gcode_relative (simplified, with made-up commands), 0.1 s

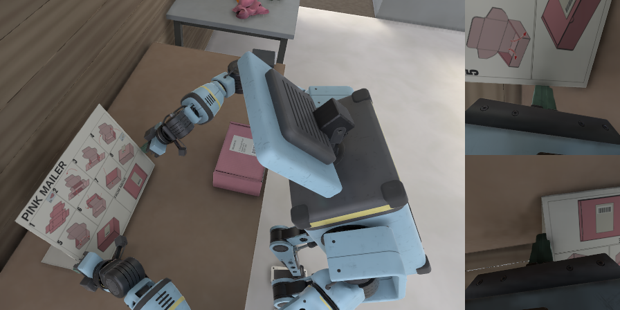R 680 -225 841, 70 -2 -71, 3 100 -1, 0. L 765 202 840, 76 -29 -58, -53 23 -81, 0. Base. Camera 396 542 1762, -3 -64 -77, -100 -2 6

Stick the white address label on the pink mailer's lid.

T1 G91 G1 X-1.2 Y-4.9 Z0.5
T2 G91 G1 X0.7 Y4.8 Z0.5
